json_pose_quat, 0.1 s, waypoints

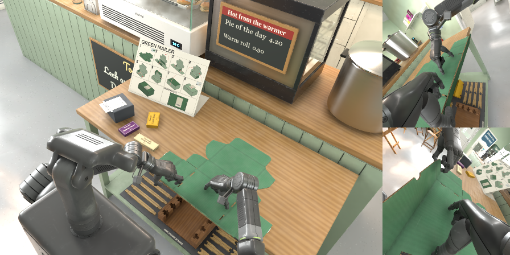R 512 -44 812, 1 0 -100, 15 99 0, 74, tips 15 -14 122, 15 107 123, 7 44 75, -10 40 66, -22 39 60. L 413 124 847, 10 -11 -99, -64 75 -15, 28, tips 15 -17 107, 16 -77 107, 7 -44 75, -10 -40 66, -21 -39 59. Base. Camera -140 -371 1896, 58 42 -70, 62 -78 5
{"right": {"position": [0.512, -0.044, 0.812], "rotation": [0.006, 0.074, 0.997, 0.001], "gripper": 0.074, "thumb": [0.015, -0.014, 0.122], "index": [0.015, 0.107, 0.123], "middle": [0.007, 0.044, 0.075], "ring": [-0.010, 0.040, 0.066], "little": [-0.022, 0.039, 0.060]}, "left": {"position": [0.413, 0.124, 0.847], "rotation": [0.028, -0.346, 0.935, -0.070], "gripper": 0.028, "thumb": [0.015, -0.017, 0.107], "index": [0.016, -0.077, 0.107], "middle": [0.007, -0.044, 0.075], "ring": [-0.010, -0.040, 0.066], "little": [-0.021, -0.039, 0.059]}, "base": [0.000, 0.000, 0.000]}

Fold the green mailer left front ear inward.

{"right": {"position": [0.510, -0.046, 0.802], "rotation": [-0.002, 0.076, 0.997, 0.000], "gripper": 0.059, "thumb": [0.015, -0.008, 0.123], "index": [0.018, 0.093, 0.127], "middle": [0.006, 0.044, 0.075], "ring": [-0.010, 0.040, 0.067], "little": [-0.021, 0.040, 0.059]}, "left": {"position": [0.443, 0.134, 0.857], "rotation": [0.025, -0.251, 0.963, -0.091], "gripper": 0.027, "thumb": [0.015, -0.017, 0.106], "ring": [-0.010, -0.040, 0.067]}, "base": [0.001, 0.000, 0.000]}
